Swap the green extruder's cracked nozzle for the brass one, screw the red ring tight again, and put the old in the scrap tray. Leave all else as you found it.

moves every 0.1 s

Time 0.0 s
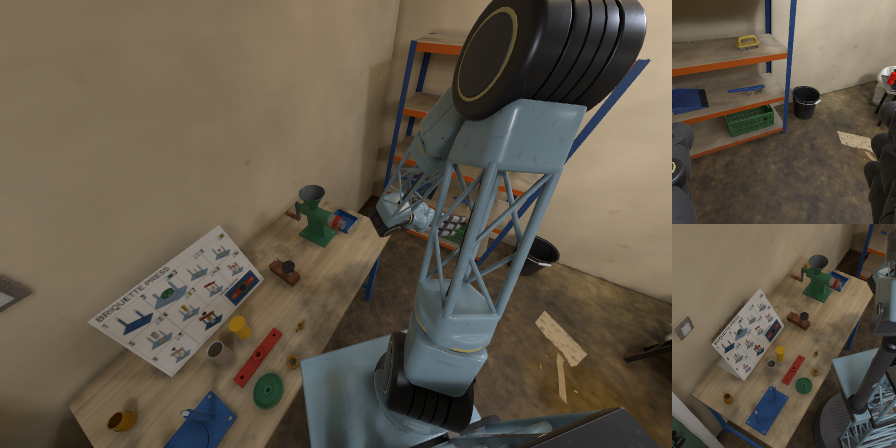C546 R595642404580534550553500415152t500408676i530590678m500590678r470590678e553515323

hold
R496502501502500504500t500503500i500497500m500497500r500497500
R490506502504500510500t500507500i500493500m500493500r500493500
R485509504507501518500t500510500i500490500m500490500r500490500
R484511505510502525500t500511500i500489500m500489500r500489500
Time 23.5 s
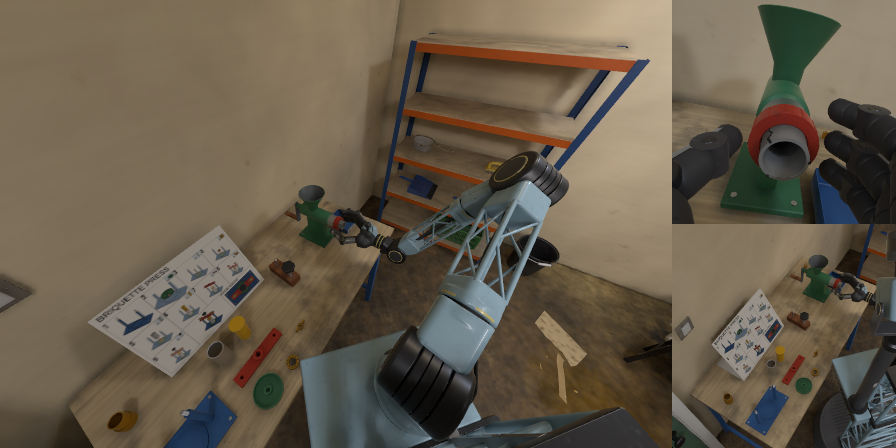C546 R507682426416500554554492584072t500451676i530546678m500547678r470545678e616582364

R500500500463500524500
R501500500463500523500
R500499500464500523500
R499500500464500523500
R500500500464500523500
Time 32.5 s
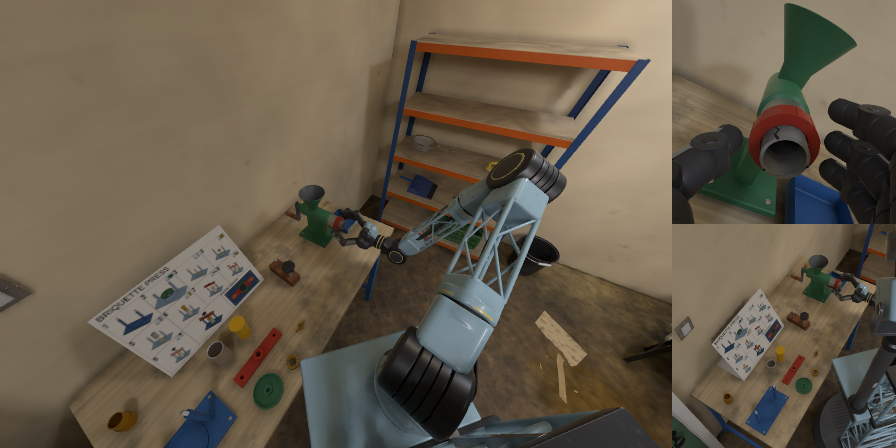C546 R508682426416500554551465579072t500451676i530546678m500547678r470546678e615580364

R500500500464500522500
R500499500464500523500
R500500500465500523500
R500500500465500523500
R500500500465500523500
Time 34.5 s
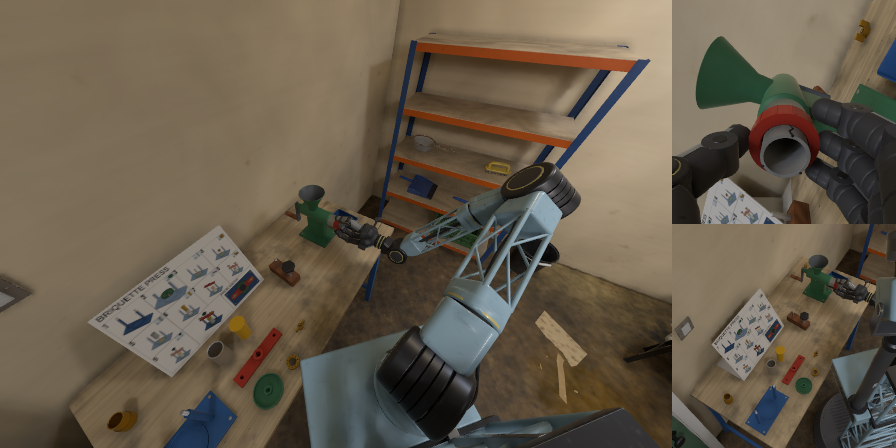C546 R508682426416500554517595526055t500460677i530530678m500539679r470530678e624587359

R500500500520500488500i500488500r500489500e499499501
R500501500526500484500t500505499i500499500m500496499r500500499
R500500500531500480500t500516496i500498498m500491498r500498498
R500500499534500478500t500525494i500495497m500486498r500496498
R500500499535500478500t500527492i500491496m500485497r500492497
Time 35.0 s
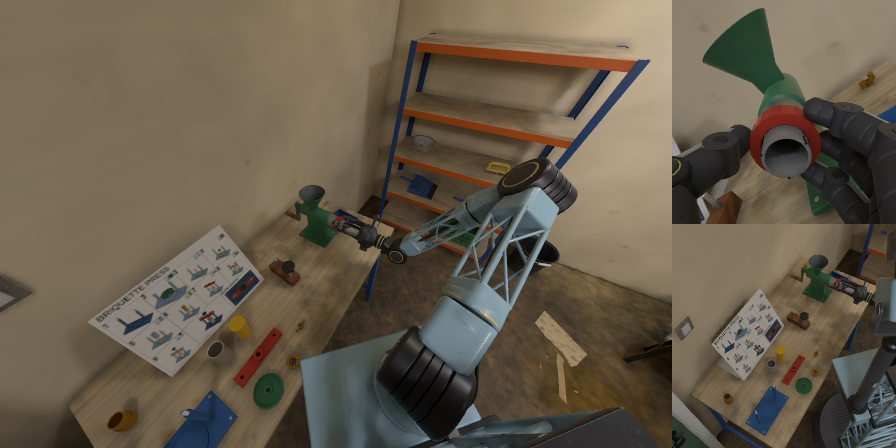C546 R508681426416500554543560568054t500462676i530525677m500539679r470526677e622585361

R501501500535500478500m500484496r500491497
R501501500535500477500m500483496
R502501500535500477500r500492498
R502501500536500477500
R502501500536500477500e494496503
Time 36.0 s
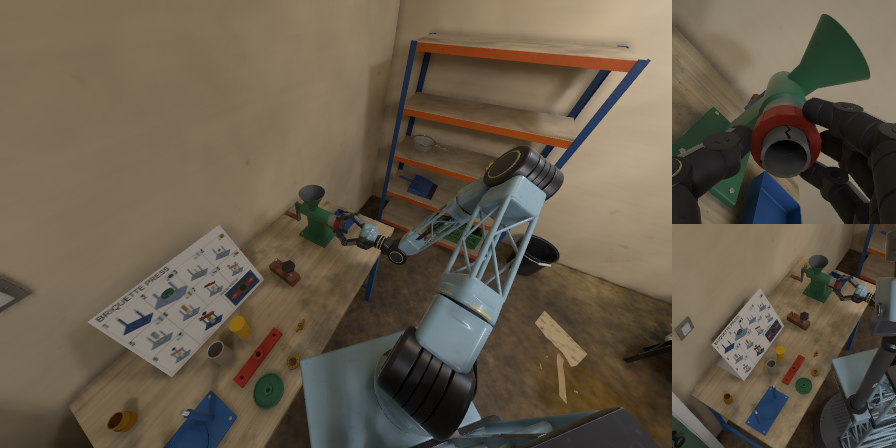C546 R508682425416500554533420551054t500462676i530524677m500539678r470525677e613579365

R502500500537500476500
R502499500537500476500e493493502
R502499500537500476500
R502499499537500476500
R502499499537500476500
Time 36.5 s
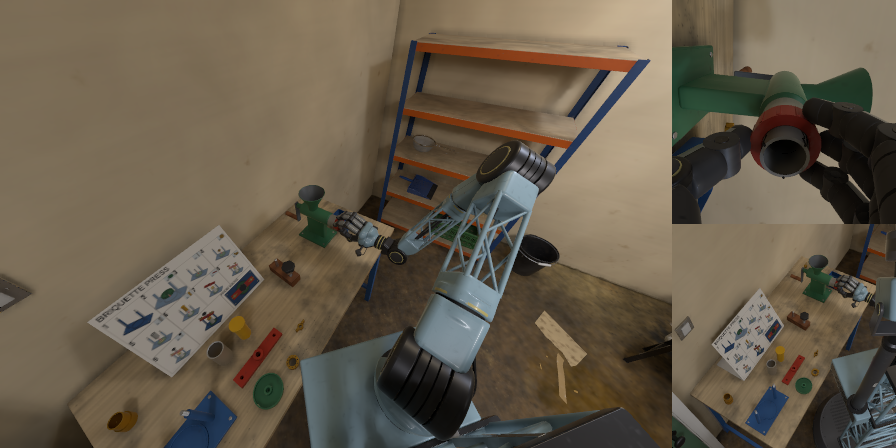C546 R508682425416500554492401487054t500462676i530524677m500539678r470525677e608577367

R502499499537500476500
R502499499537500476500
R502499499537500476500
R502499498537500476500
R502499498537501476500
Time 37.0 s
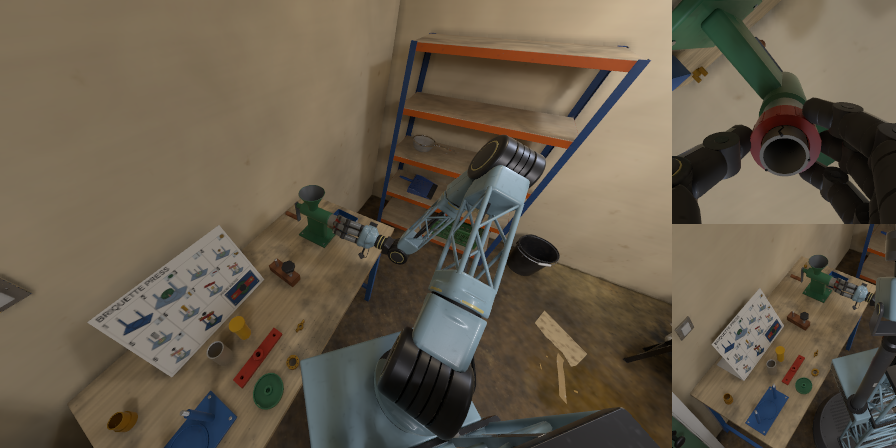C546 R509682425415500553457442431054t500462676i530524677m500539678r470525677e602574369

R502499498537501476500e493495501
R502499498537500476500i500493498m500483496
R502500498537500476500
R502500498537501476500
R502500497537501477500
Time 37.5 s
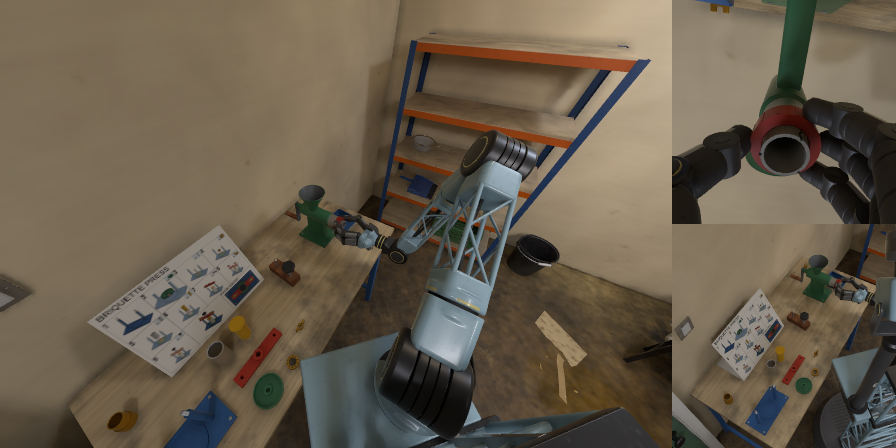C546 R509682426416500554447518417054t500462676i530524677m500539678r470525677e597572371

R502500497536501477500
R502500497537501476500
R501500498537500476500
R499501500536500477500
R499500500533500479500e492499503
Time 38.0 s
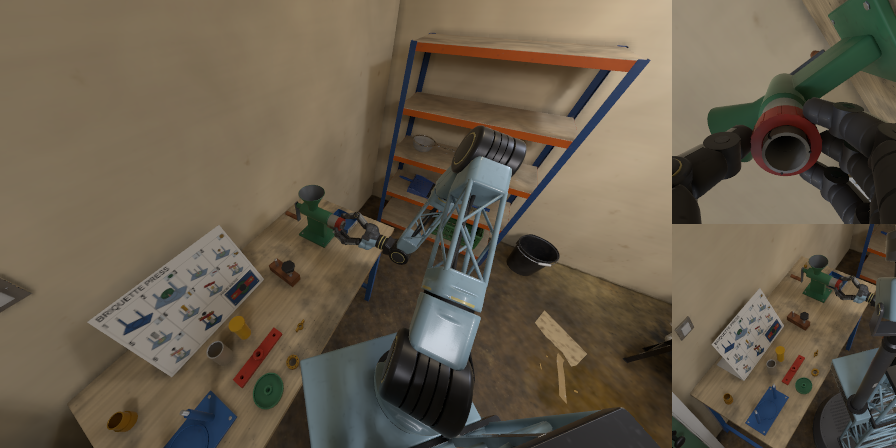C546 R510682425416500554469582452054t500463676i530524677m500539678r470526677e591570373

R499500499528500482500
R499500500517500489500
hold
R499500500
hold
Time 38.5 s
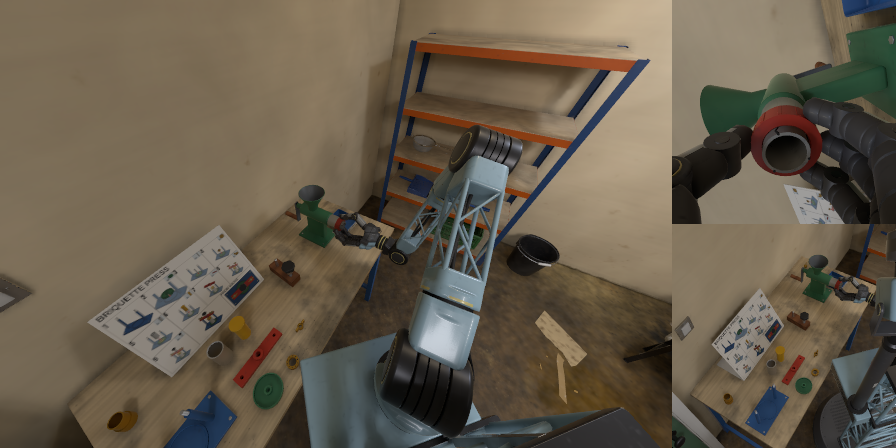C546 R510682425416500554481593470054t500463676i530524677m500540678r470526677e589570374

hold
R500501499
R501502498
R505501496
R510501493
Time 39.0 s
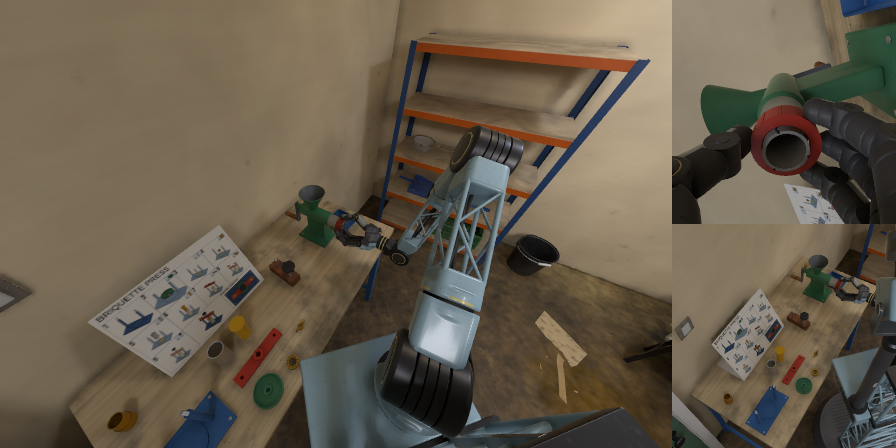C546 R511682424416500554481593470054t500463676i530524677m500540678r470526677e590570373

R515501489
R519501488499500499500
R522503490497498495500
R523504495494496490500
R520505500492495486500i500493498m500481496
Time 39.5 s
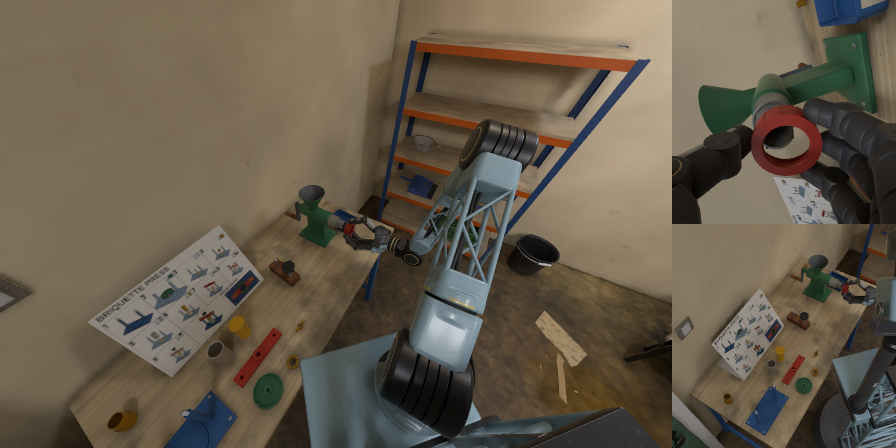C546 R521684419415511551491593464054t500463676i530525677m500540678r470526677e591564369

R516506503491495483500
R513507506491495482500
R512507507490495482500
R512507507490495483500
R512507507490495483500
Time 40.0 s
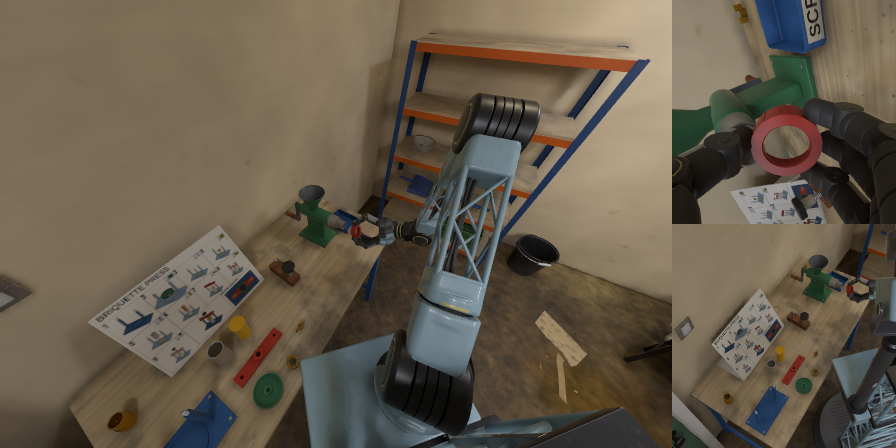C546 R528688422419544538522583449054t500463676i530525677m500540678r470526677e579549363

R512507507490496483500
R511507508489496482500
R511507507489497482500
R511507507490497482500
R512507506491498482500
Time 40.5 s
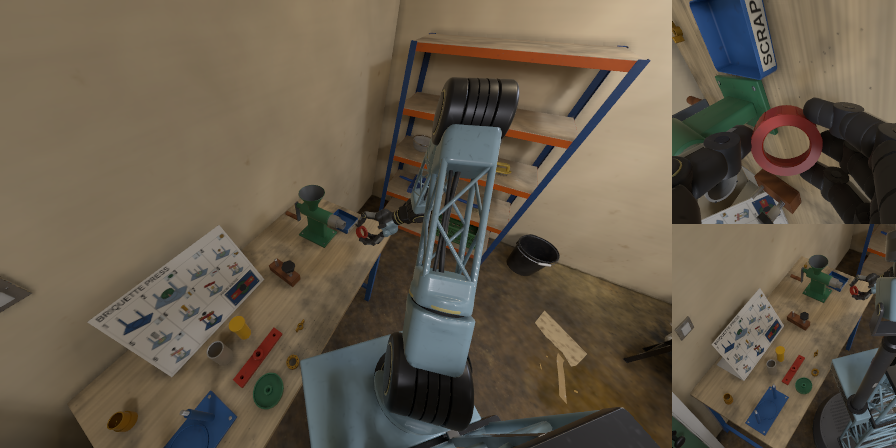C546 R535693425435573523548562438054t500463676i530525677m500540678r470526677e564541360

R512508506491498481500
R512507505492499481500
R512507504492499480500
R512507504493499480500
R511508503494499480500
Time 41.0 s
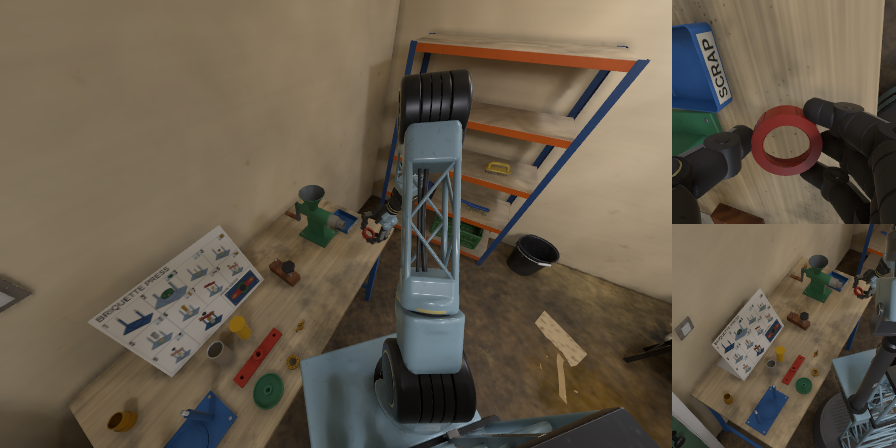C546 R542697428463592510565534432054t500463676i530525677m500540678r470526677e545539360

R511509502495499480500
R511510501495499481500
R510512502495499481500
R510516502495499481500
R508521500496499484500
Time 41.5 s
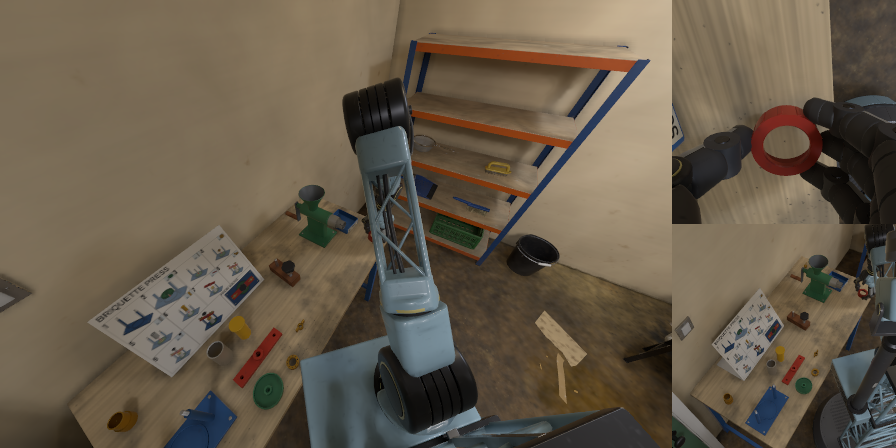C546 R549704429495600502573505432054t500463676i530525677m500540678r470526677e521544362

R506524500497499489500
R504520499498500494500
R501514499
R499508498
R500505499
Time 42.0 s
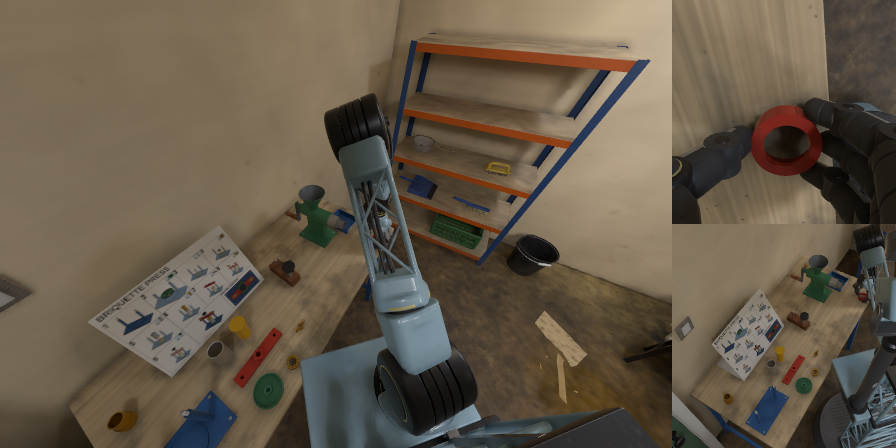C546 R550712428502600499573498432054t500463676i530525677m500540678r470526677e513552367

hold
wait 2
R500501500t500517496i500495499m500486497r500494499
Rt500505499i500499500m500496499r500498500
R500501500t500499500i500501500m500501500r500501500
R500501499
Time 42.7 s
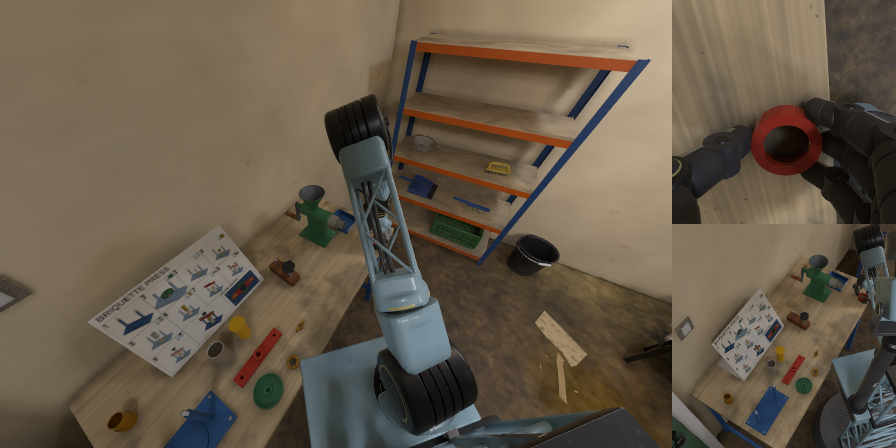C546 R550713429502600499573498432056t500462676i530526677m500541678r470527678e513552367

Rt500499500i500501500m500501500r500501500
R500501500i500501500r500501500
Rt500497500i500503500m500503500r500503500
Rt500493500i500511500m500507500r500511500
Rt500489500i500519500m500509500r500518500
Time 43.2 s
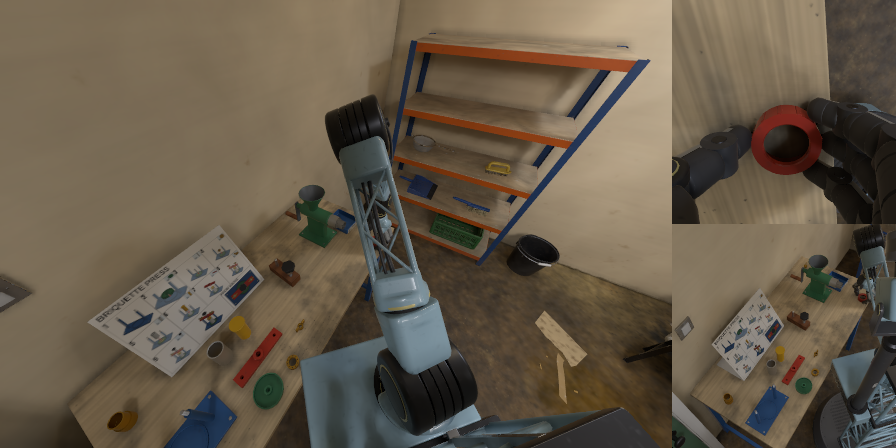C546 R550713428502600500573498432062t500459676i530529677m500544678r470531678e513553367

Rt500488500i500515500m500506500r500514500
Rt500490500m500501500r500508500
R500495500t500495500i500501500m500497500r500501500
R500486500m500496500e501490492
R499474499500501503500t500504500m500496500r500499500
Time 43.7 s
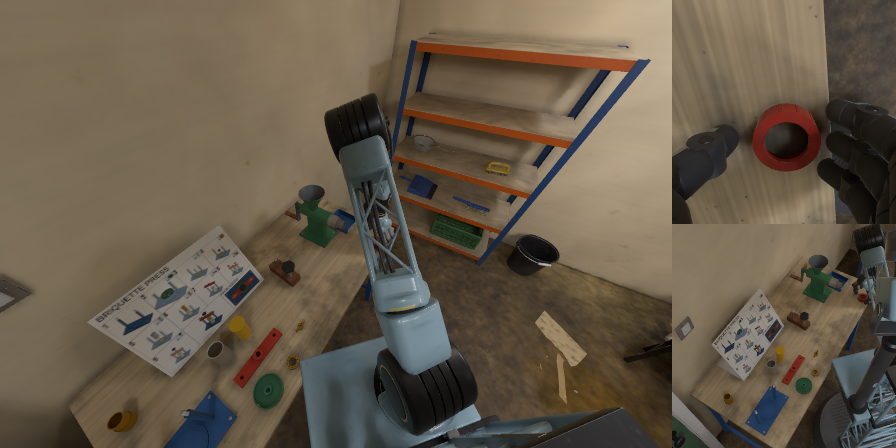C546 R550711428502600500573498432076t500448676i530543678m500548678r470544678e513551366

R498465499501504508500t500506500m500496500r500499500
R497465498502508513500t500507500m500496500
R494473497502511518500
R492482496502512522500
R492487497501512524500
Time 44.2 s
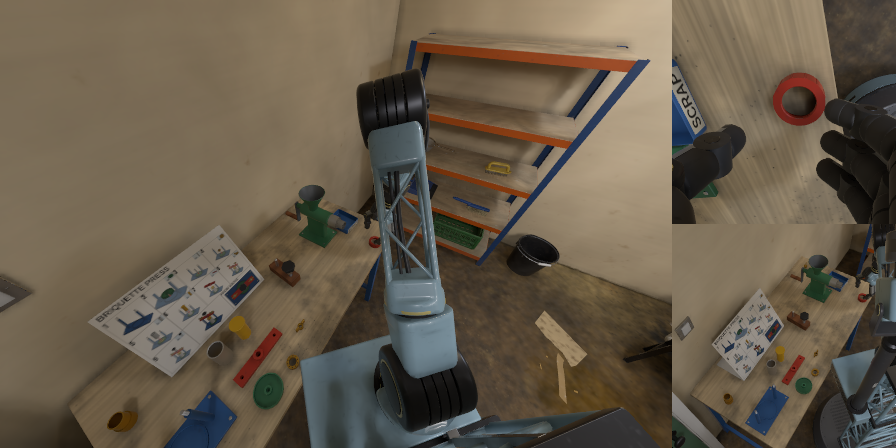C546 R547696427478598504560517422066t500454676i530543678m500543678r470543678e530539359

R491490496500512525500
R489492496500512527500
R486493494500511529500
R483492492500510532500
R478490488503509533500
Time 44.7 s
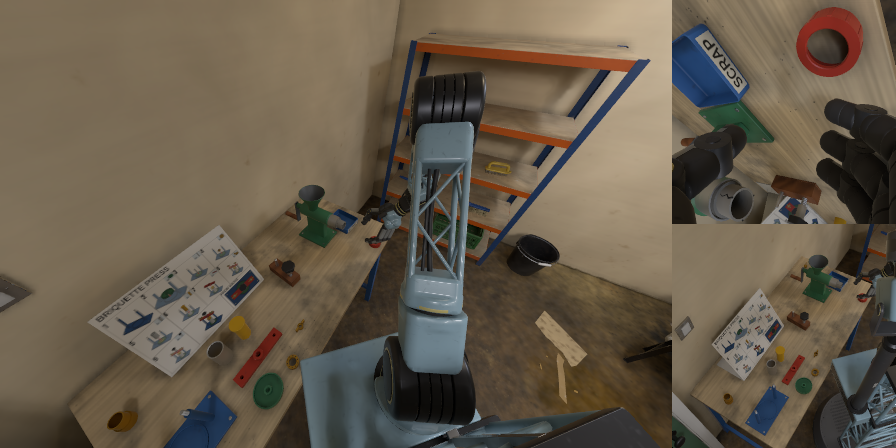C546 R539691425438577513530539413065t500455676i530543678m500543678r470543678e553540361

R474487485509509532500
R473485483512511530500
R476485484511514530500
R478488488509514530500
R476490493508514531500
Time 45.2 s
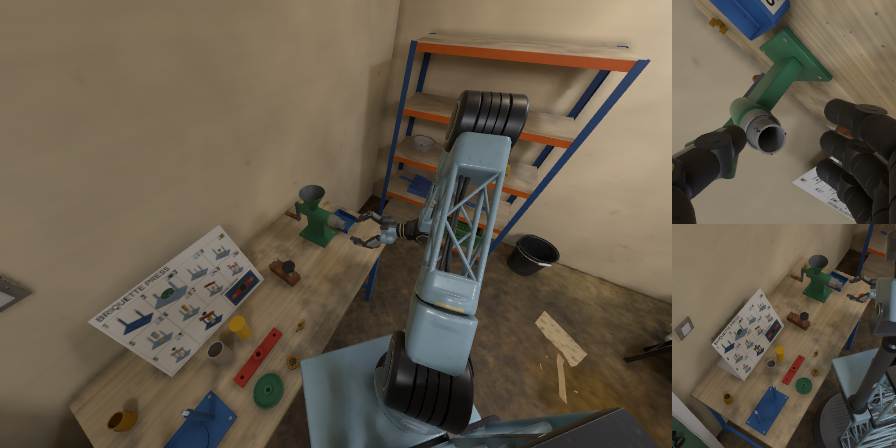C546 R526682418413532538486558420065t500455676i530543678m500543678r470543678e575549364

R473492500506511527500
R471495507504507520500
R473498511502503512500
R478500511
R485500509
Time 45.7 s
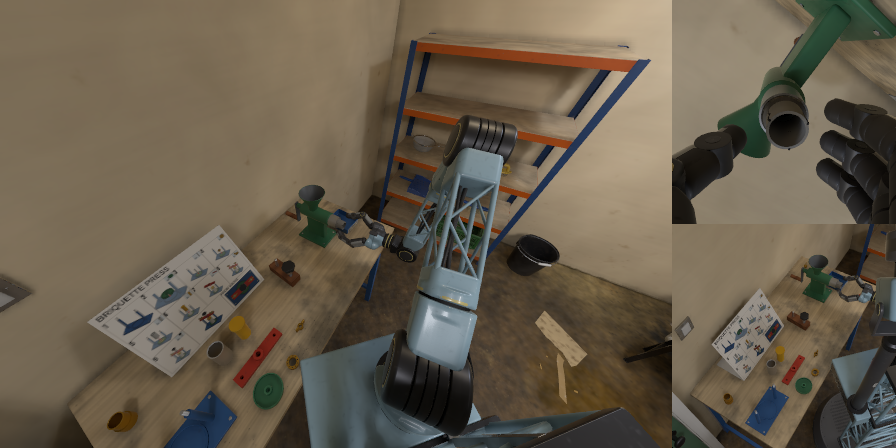C546 R513679422413504549460554426065t500455676i530543678m500543678r470543678e581563372

R489500506
R493500503500501500500
hold
hold
hold
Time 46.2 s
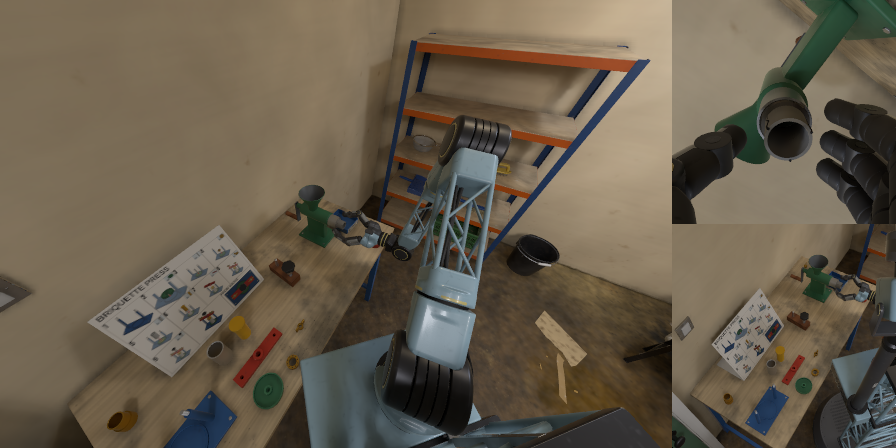C546 R510679423413503550460554426065t500455676i530543678m500543678r470543678e580563373

hold
R502501500t500503500i500497501m500496500r500497500
R503501500t500507500i500493501m500493500r500493500
Rt500510500i500490500m500490500r500490500
Rt500512500i500489500m500488500r500488500
Rt500512500i500488500m500488500r500488500
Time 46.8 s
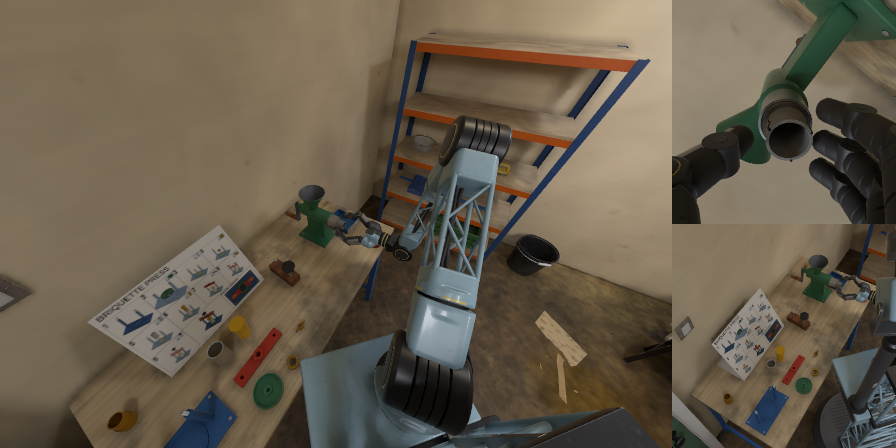C546 R511679423413503550460554426048t500463676i530534678m500534678r470534678e580563374

Rt500512500i500488500m500488500r500488500
R500500500t500512500i500488500r500488500
Rt500512500i500488500m500501499r500488500
Rt500503498i500499499m500495498r500500499
Rt500510495i500498498m500488496r500499498
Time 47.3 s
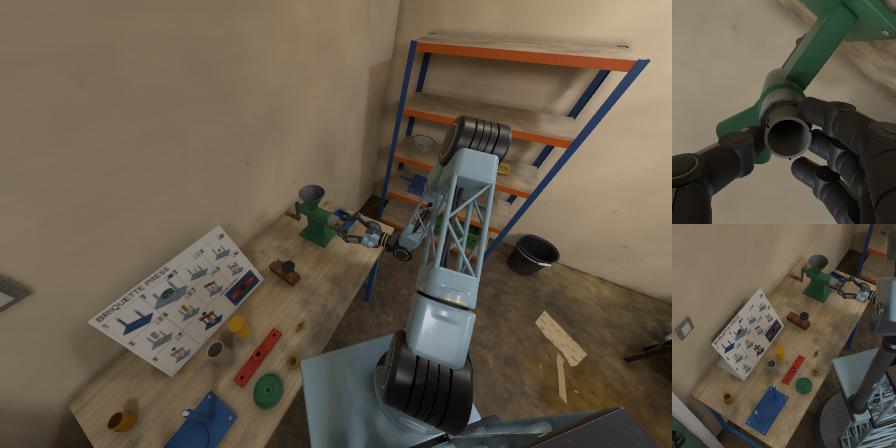C546 R511679424413503550460554426032t500474677i530520679m500529679r470518678e580563374

Rt500517492i500494496m500483495r500497497
Rt500513495i500495498m500486497r500497499
Rt500514495i500494498m500484496r500496499
Rt500513496
hold
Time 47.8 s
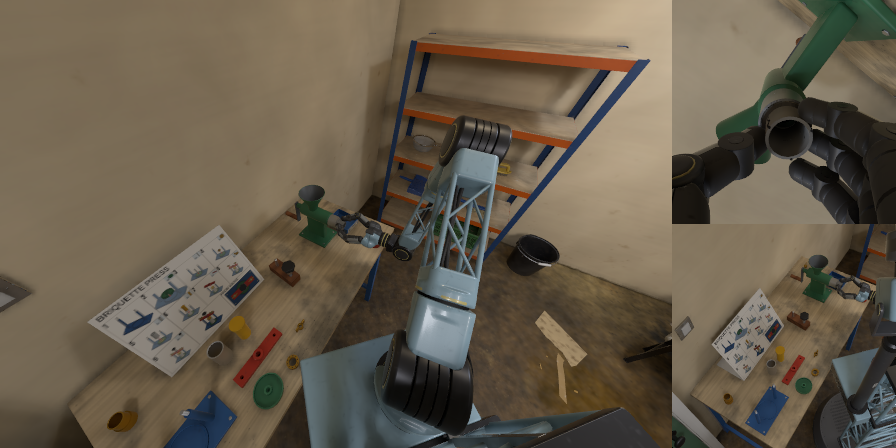C546 R511679423413503550460554426029t500475675i530520677m500528679r470516676e580563374

R503500498
R506500496
R510500494
R512500493
R514500491
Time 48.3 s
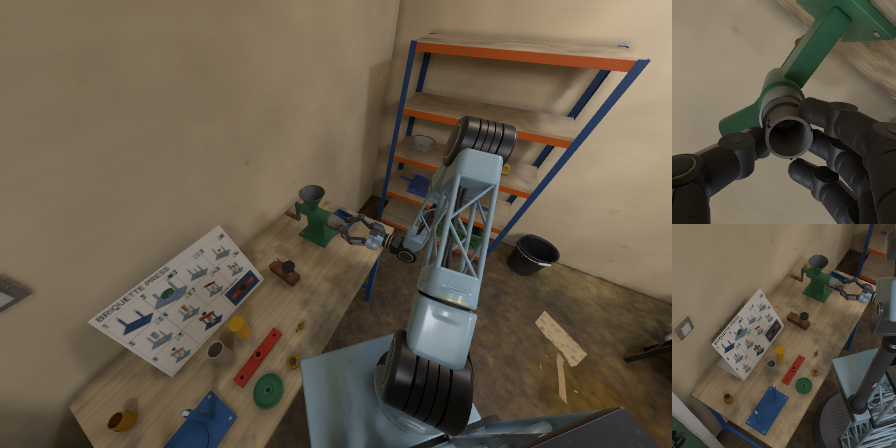C546 R515680421413504550460554426029t500476675i530520677m500528679r470516675e582563373

R515499490
R514499489496498496500
R510499489492497491500
R503499489489497487500t500514495m500483495
R498500491488497485500t500516494i500493498m500482494r500498499
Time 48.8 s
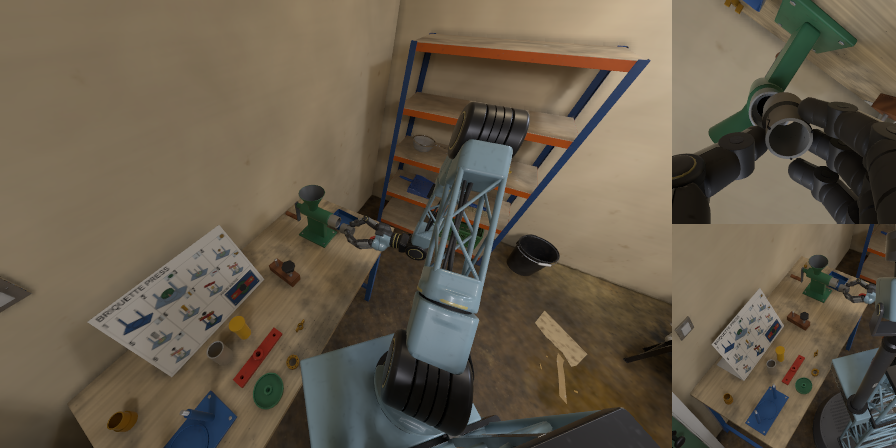C546 R520680415414521546469550419029t500476675i530520677m500528679r470516675e580554367

R495500493487496484500t500518493i500492498m500480494r500497499
R494500494487496484500t500519492i500491497r500497499
R494500494487497484500t500517494i500492498m500481494r500499500
R493500494487498484500t500514495i500493498m500482494r500501500
R491500494487498484500t500513496r500502501
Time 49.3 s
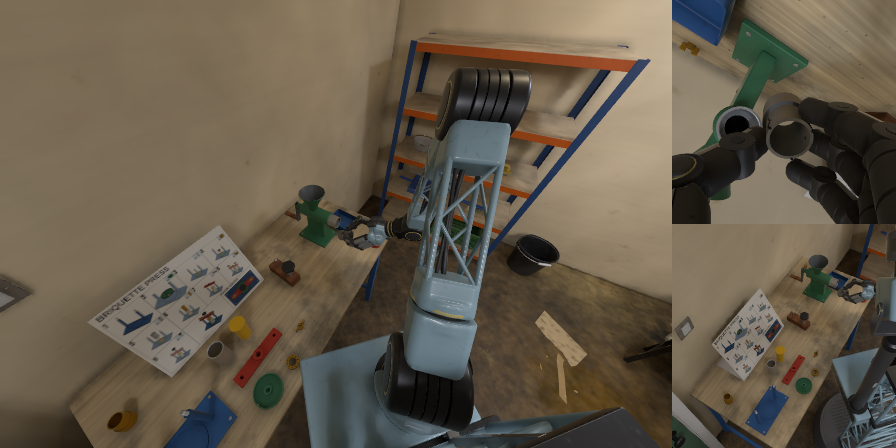C546 R517681411422553532486535407029t500476675i530520677m500528679r470514675e563537355

R490501494486498484500t500515495m500481494r500501501
R490502494486498484500t500518493i500491497m500480493r500499499
R489502493486499485500t500519492r500497499
R488503491486500485500
R486504490486501485500m500479493r500499500
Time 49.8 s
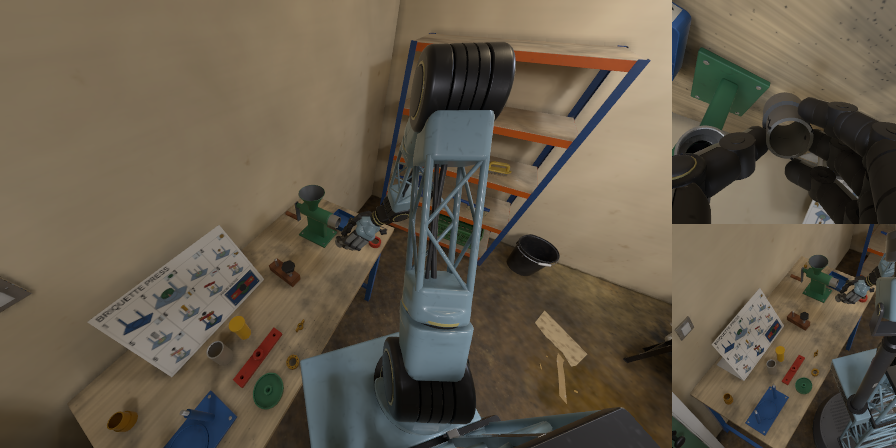C546 R511684407439578514494513401028t500476675i530520677m500528679r470512674e546528346

R485506488486503485500
R484507486486505486500
R484508485487508486500
R484508485489510487500
R485508486490512487500
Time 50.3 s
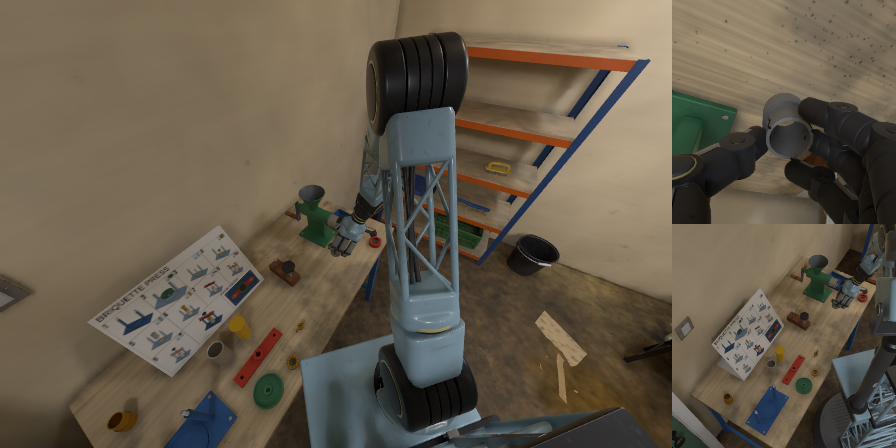C546 R504688400460592501482493402028t500476675i530520677m500528679r470512674e528525341

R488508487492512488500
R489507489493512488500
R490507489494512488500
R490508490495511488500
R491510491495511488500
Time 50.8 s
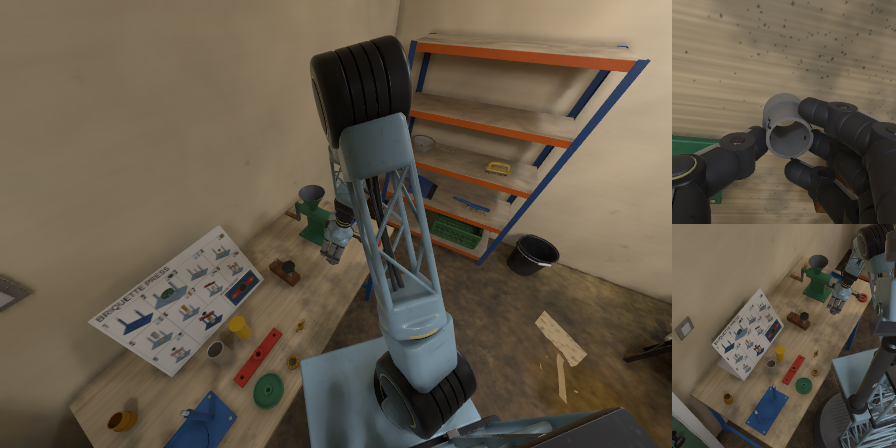C546 R499693394480598496460488409028t500476675i530520677m500528679r470512674e510526336

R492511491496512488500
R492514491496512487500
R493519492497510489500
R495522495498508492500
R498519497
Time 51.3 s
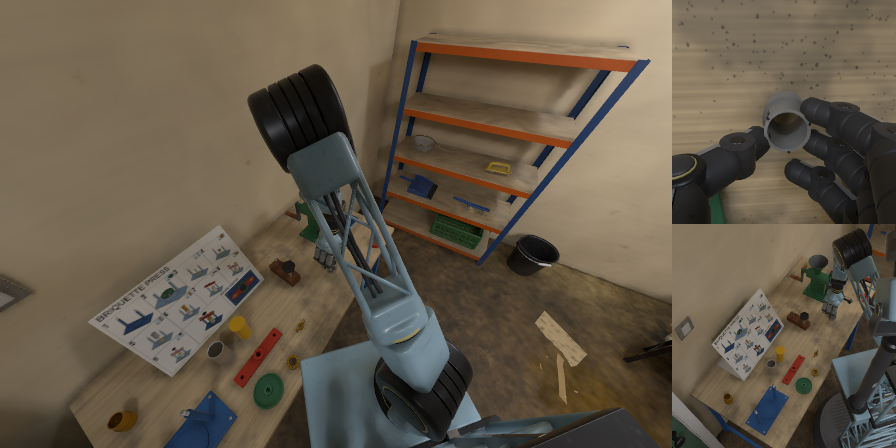C546 R496702390497600493442492419017t500480673i530522678m500521677r470512674e489534334

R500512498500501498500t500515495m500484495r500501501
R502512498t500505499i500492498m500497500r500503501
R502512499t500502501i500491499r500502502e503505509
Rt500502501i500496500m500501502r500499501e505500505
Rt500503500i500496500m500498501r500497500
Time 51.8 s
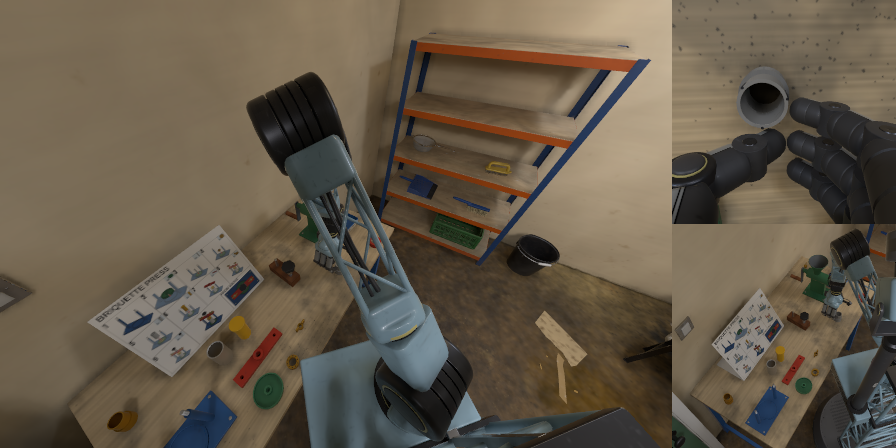C546 R496705390498600493442493419000t500490671i530513676m500513675r470514676e487537337

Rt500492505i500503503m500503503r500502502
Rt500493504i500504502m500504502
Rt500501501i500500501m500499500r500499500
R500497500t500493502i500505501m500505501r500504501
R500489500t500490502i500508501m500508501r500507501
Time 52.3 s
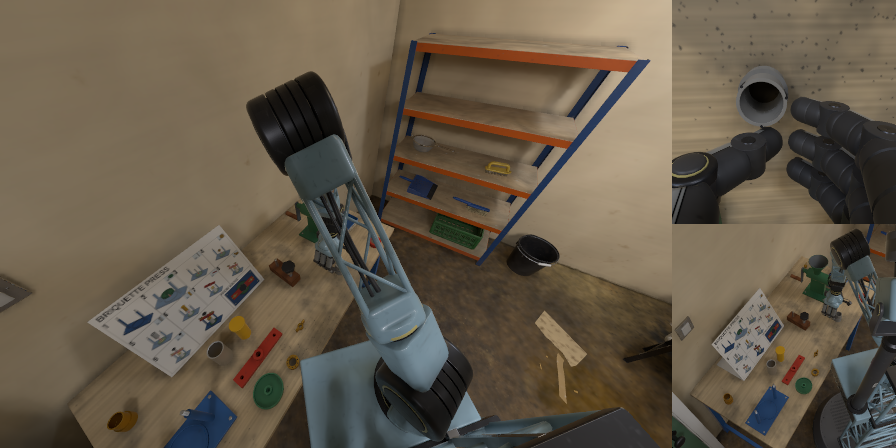C546 R496704390498600493442493419007t500485674i530515678m500515677r470515677e488537336

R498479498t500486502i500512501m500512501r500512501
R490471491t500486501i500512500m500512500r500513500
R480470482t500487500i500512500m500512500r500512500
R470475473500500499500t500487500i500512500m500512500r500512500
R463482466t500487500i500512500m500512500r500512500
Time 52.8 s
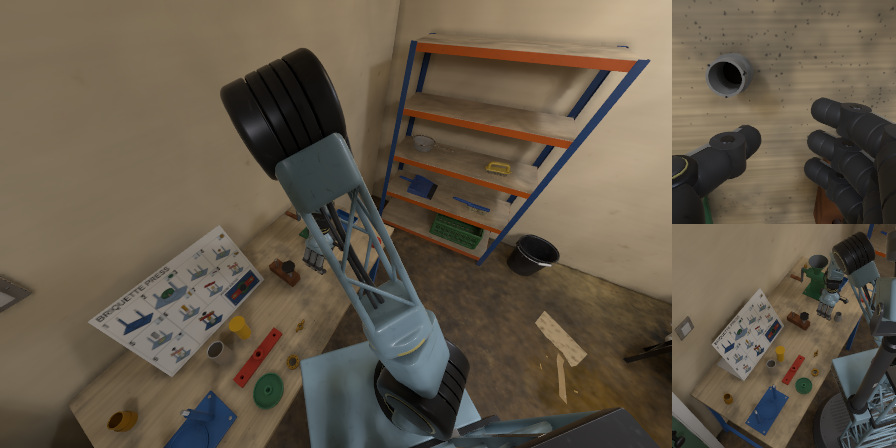C546 R486691381498600493442493419044t500466676i530533678m500533678r470533678e487529322

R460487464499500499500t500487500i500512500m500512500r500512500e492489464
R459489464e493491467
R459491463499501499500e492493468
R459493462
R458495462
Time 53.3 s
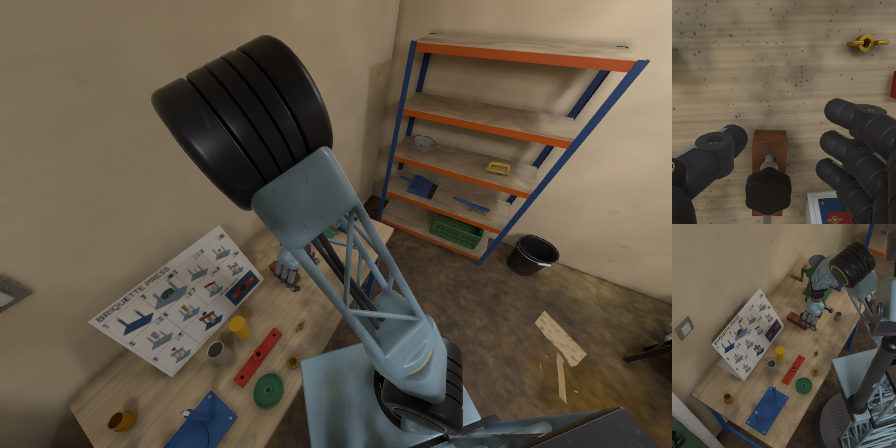C546 R465686362500600492441494419064t500455676i530543678m500543678r470543678e483524303

R459495463
R458495463
R458495463
R458496463499501500500
R459497462
